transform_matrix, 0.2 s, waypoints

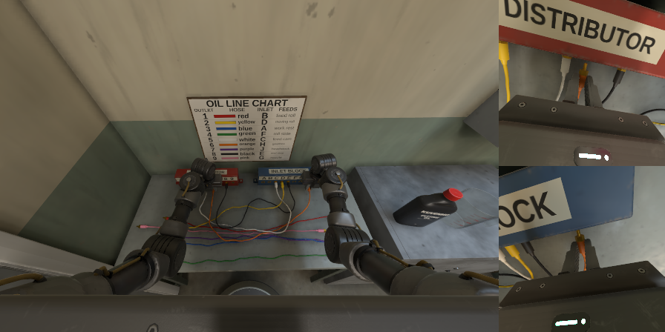R 591 -294 39, 8 0 -100, 2 -100 0, 12. L 583 179 40, 17 0 -99, 2 -100 0, 12. Base. Head 0 50. Camera 126 0 771, 64 0 -77, 0 -100 0
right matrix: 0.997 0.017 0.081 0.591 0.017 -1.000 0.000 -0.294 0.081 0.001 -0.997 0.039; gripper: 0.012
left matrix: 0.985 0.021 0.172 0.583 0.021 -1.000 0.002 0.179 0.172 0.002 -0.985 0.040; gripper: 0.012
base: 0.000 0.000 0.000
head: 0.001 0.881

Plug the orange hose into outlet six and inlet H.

right matrix: 0.997 0.016 0.080 0.592 0.016 -1.000 0.000 -0.294 0.080 0.001 -0.997 0.039; gripper: 0.000
left matrix: 0.985 0.023 0.171 0.583 0.023 -1.000 0.003 0.179 0.171 0.001 -0.985 0.040; gripper: 0.000
